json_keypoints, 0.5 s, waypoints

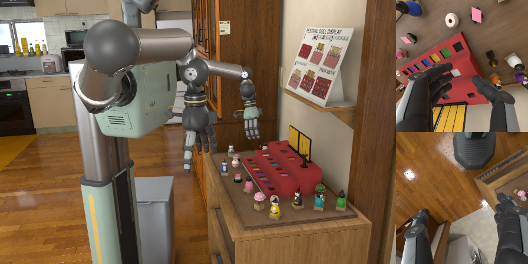R 336 -185 370, 0 0 -100, 0 100 0, 126, tips 0 -75 145, 23 74 147, 0 74 147, -23 74 147. L 324 633 168, 22 -16 -96, 6 99 -15, 38, tips 0 29 145, 23 -26 146, 0 -27 147, -23 -27 147. Base. Camera 675 -1021 727, -35 88 -30, 93 36 -4
{"right": {"points": [336.5, -185.3, 489.5, 336.3, -258.4, 369.6, 336.3, -112.3, 369.4], "thumb": [0.0, -75.3, 145.1], "index": [23.0, 73.6, 146.7], "middle": [0.0, 73.6, 146.7], "ring": [-23.0, 73.6, 146.7]}, "left": {"points": [298.1, 652.5, 283.0, 325.9, 661.4, 163.1, 322.3, 604.5, 172.0], "thumb": [0.0, 28.5, 144.6], "index": [23.0, -26.5, 146.2], "middle": [0.0, -26.9, 146.7], "ring": [-23.0, -26.9, 146.7]}, "base": [0.0, 0.0, 0.000]}

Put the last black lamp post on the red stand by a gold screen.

{"right": {"points": [336.9, -184.8, 489.4, 336.8, -258.2, 369.6, 336.8, -112.1, 369.1]}, "left": {"points": [299.8, 732.6, 236.4, 335.0, 737.0, 118.3, 319.9, 682.5, 125.5], "thumb": [0.0, 28.8, 144.6], "index": [23.0, -26.0, 146.2], "middle": [0.0, -26.1, 146.6], "ring": [-23.0, -26.1, 146.7]}, "base": [0.6, 0.1, 0.000]}
